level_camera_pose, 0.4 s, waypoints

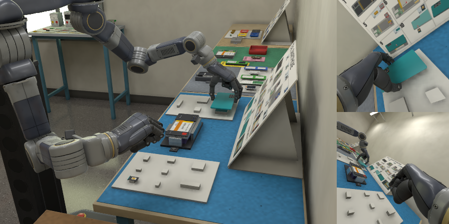R -45 407 761, 60 64 48, 50 -77 40, 0, tips 21 44 80, 18 48 125, 6 43 75, -10 40 66, -22 39 60. L 192 487 1217, 2 100 0, -95 2 30, 70, tips 15 -5 124, 24 -90 125, 6 -90 125, -9 -41 58, -20 -39 54. Base. Camera 528, -2 40 91, 100 4 0
R489602440560564548550423540000t500500500i500500500m500500500r500500500l500500500 L548622554502600500405502530070t500500500i500500500m500500500r500500500l500500500 B500500500

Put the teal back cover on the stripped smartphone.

Ri500501500 L546616552502600500405502530055t500490500i500504501m500505499l501500500
